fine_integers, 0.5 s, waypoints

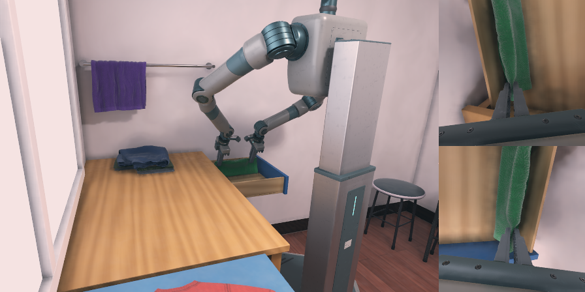R 600 -122 727, 40 -10 -91, 88 -22 42, 8. L 655 89 728, 40 -11 -91, -88 22 -42, 8. Base. Camera -744 1044 1335, 79 -54 -28, -56 -83 3
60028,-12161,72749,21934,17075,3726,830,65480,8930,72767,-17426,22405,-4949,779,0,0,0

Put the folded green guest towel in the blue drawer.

55372,-10975,68186,21918,16928,3773,456,60880,10078,68233,-17381,22394,-4994,597,-10,14,-5
